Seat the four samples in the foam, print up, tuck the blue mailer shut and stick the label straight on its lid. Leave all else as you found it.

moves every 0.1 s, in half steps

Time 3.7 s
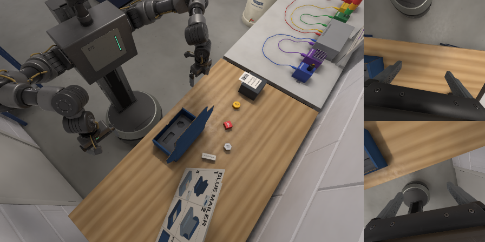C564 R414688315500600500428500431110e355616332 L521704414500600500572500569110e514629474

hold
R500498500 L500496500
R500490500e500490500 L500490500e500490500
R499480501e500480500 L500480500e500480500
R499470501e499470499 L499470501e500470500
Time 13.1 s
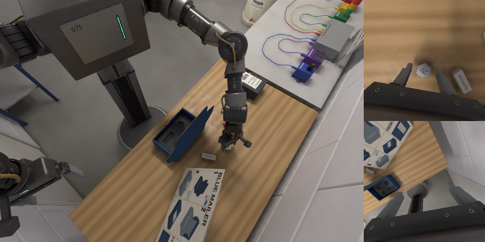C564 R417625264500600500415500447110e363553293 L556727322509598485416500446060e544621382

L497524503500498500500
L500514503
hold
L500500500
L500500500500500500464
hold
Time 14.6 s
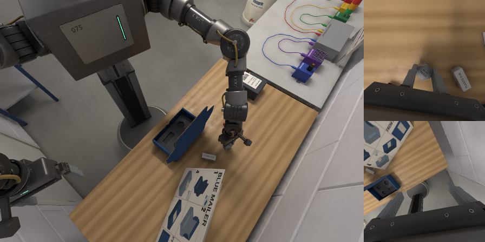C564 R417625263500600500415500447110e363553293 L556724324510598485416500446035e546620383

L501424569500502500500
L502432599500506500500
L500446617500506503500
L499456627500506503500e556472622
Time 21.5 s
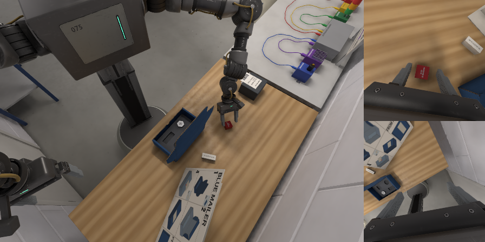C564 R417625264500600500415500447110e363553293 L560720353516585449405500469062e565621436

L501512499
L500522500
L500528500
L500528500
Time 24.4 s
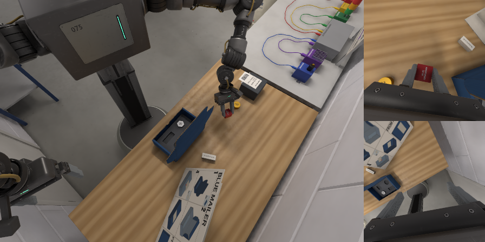C564 R417625264500600500415500447110e363553293 L555709364520585452408500462037e566616445

L410466574501476501500e498488516
L398486561503476503500
L408496532503478500500
L425500504503480500500
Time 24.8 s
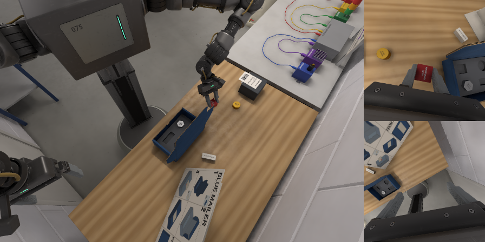C564 R417625264500600500415500447110e363553293 L538705374526586456414500449037e566615441

L436504487503482500500
L439502484501484499500
L444500466501484499500
L447498443500482497500
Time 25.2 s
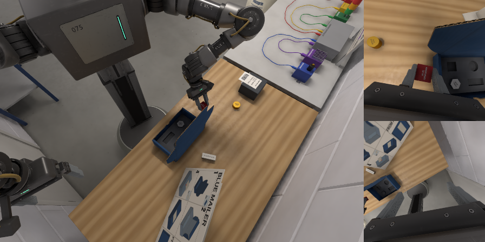C564 R417625264500600500415500447110e363553293 L524706369531586459421499438037e559613404

L448500427500478497500
L441502412500476497500e366470329
L440508402500476497500e364468365
L447528412497480497500e392498404
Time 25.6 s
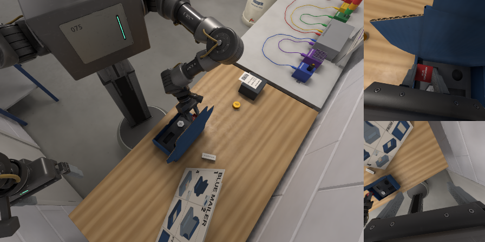C564 R417625264500600500415500447110e363553293 L512707350539585465432500427037e533607369

L459550436499486499500e430536451
L476560464497492500500
L490554487e493556501
L499534499e504540510
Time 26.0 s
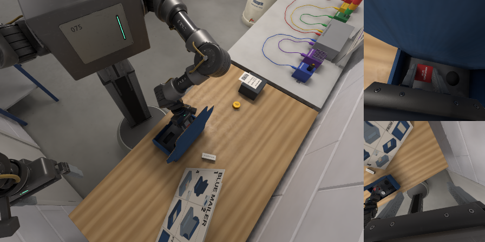C564 R417625264500600500415500447110e363553293 L508717343541585466436500423037e524616362

L501512501500500500500e507518507
Le503504503
hold
hold
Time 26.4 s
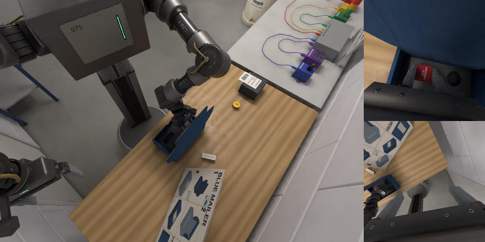C564 R417625264500600500415500447110e363553293 L508719343541585466436500423037e525618363

L501508501
L503514500
L503516500
L500514500
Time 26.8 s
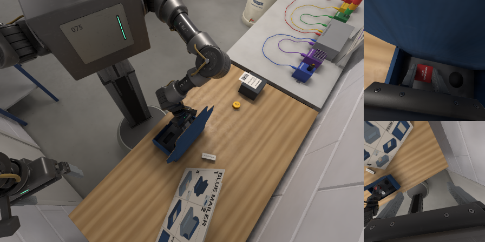C564 R417625264500600500415500447110e363553293 L509722343541585466436500423037e525620364

L499516501
L500516500
L500514500
L500510500
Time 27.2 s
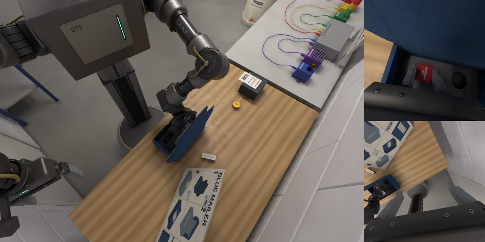C564 R417625264500600500415500447110e363553293 L508725343541585466436500423037e525623364

hold
hold
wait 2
L500498500500500500514
L500498500500500500513
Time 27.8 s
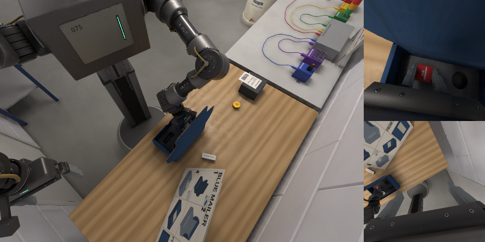C564 R417625264500600500415500447110e363553293 L509725343541585466436500423040e525623365

L499496501
L499492501
L500472500
L501446501500500500518
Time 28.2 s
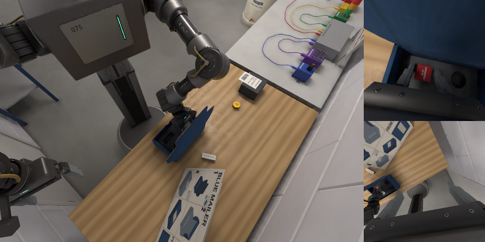C564 R417625264500600500415500447110e363553293 L508724343541585466436500423050e525621364

L504424507e503434492
L510416521e497414489
L525430554500502500500e507420499
L545456585500504500500e528450520
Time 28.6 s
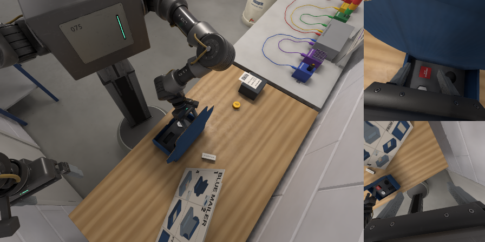C564 R417625264500600500415500447110e363553293 L511707348541585465436499423068e526606363

L567486597500506500500e567488551
L586506593e614520601
L594518576503504500500e643530657
L597522559503504500500e645528702
